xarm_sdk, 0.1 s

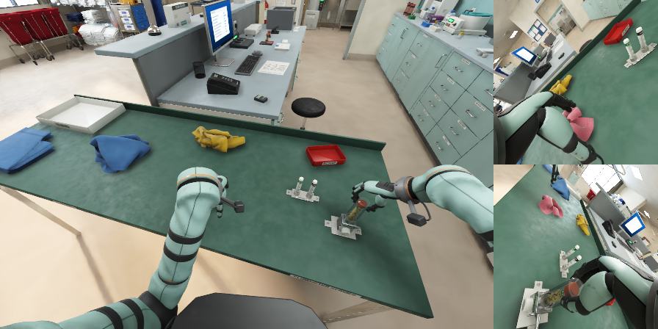R 415 -317 163, -1 -1 -100, 77 64 -1, 27, tips 13 21 104, 18 61 105, 3 60 105. L 392 99 180, 0 0 -100, -100 0 0, 81, tips 13 10 103, 18 -89 104, 3 -89 105. Base. Camera 98 3 642, 69 6 -72, 7 -100 -1
right.set_servo_cartesian([414.8, -317.5, 163.3, -179.3, 0.0, 129.6])
right.set_gripper_position(282)
right.move_thumb(13.1, 21.2, 104.3)
right.move_index(17.8, 60.7, 105.3)
right.move_middle(3.0, 60.3, 105.4)
left.set_servo_cartesian([392.2, 99.1, 180.1, 179.9, 0.2, -90.0])
left.set_gripper_position(850)
left.move_thumb(12.8, 10.3, 103.3)
left.move_index(17.8, -89.0, 104.3)
left.move_middle(3.4, -89.5, 105.3)
base.move(0.0, 0.0, 0.0)

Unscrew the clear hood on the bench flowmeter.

right.set_servo_cartesian([415.9, -317.2, 163.3, -180.0, 0.0, 157.1])
right.set_gripper_position(128)
right.move_thumb(14.0, 37.9, 99.6)
right.move_index(17.4, 49.4, 103.0)
right.move_middle(3.8, 52.4, 103.2)
left.set_servo_cartesian([392.4, 99.4, 180.0, 179.8, 0.1, -90.0])
